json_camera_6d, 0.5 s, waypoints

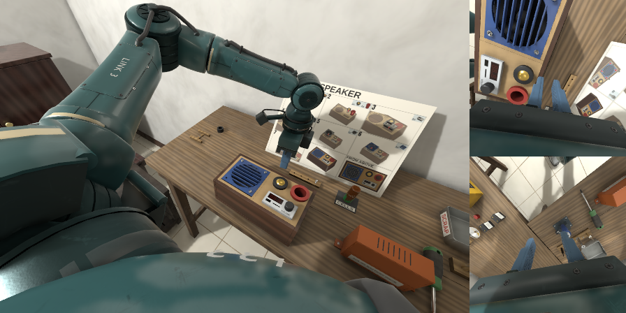R 531 254 110, 0 70 71, -52 -61 60, 49. L 147 14 519, 0 71 71, 46 -63 63, 17. Base. Head 37 45. Camera 1321, 0 -71 -71
{"right": {"position": [0.531, 0.254, 0.110], "rotation": [-0.853, 0.373, -0.364, -0.521, -0.608, 0.599], "gripper": 0.049}, "left": {"position": [0.147, 0.014, 0.519], "rotation": [-0.888, -0.325, 0.326, 0.460, -0.628, 0.628], "gripper": 0.017}, "base": [0.000, 0.000, 0.000], "head": [0.651, 0.786]}

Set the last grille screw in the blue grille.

{"right": {"position": [0.531, 0.254, 0.110], "rotation": [-0.853, 0.372, -0.365, -0.521, -0.608, 0.599], "gripper": 0.049}, "left": {"position": [0.274, 0.037, 0.576], "rotation": [-0.983, -0.126, 0.132, 0.182, -0.696, 0.695], "gripper": 0.017}, "base": [0.000, 0.000, 0.000], "head": [0.650, 0.786]}
